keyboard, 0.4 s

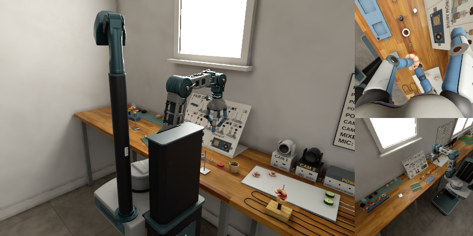R 237 457 1227, 5 100 1, 95 -4 -29, 13, tips 0 -17 157, 112 0 148, 0 15 157, -111 0 149. Base. Camera 1558, 1 33 94, 100 -2 0

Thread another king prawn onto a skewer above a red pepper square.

> x13 B 95 0 0.2
